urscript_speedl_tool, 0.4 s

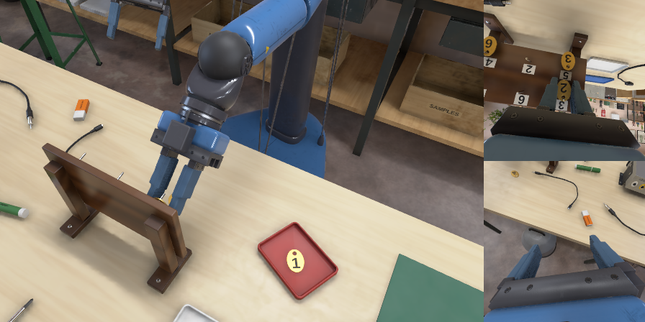R -238 463 757, -22 71 -67, -97 -24 7, 94. L -111 452 309, -39 62 -68, 87 0 -50, 27. Base. Camera 574, 0 76 65, 100 0 0

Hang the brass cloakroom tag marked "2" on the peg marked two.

speedl(in_tool([0.000, 0.000, 0.000, 0.00, 0.00, 0.00]), a=5) # right
rq_move(0) # right
speedl(in_tool([0.013, 0.000, -0.035, 0.00, 0.00, 0.00]), a=5) # left
rq_move(192) # left
set_base([0.000, 0.000, 0.000])
